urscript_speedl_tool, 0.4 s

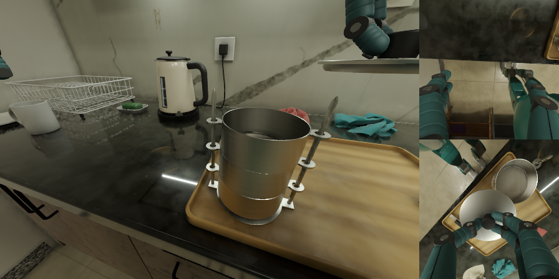R 159 -16 140, 1 100 0, -52 0 85, 12, tips 0 -18 144, 12 12 146, -12 9 146. L -276 3 173, 0 100 0, 95 0 -30, 126, tips 0 75 145, 12 -74 147, -12 -74 147. Base. Head 18 30. Camera 1068, 0 50 86, 100 0 0

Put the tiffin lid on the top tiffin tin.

speedl(in_tool([0.096, 0.113, -0.001, 0.00, 0.00, 0.00]), a=5) # right
rq_move(255) # right
set_thumb([0.000, 0.000, 0.000]) # right
set_index([0.000, 0.000, 0.000]) # right
set_middle([0.000, 0.000, 0.000]) # right
speedl(in_tool([0.000, 0.000, 0.000, 0.00, 0.00, 0.00]), a=5) # left
rq_move(0) # left
set_thumb([0.000, 0.000, 0.000]) # left
set_index([0.000, 0.000, 0.000]) # left
set_middle([0.000, 0.000, 0.000]) # left
set_base([0.000, 0.000, 0.000])
set_head([0.00, 0.00])
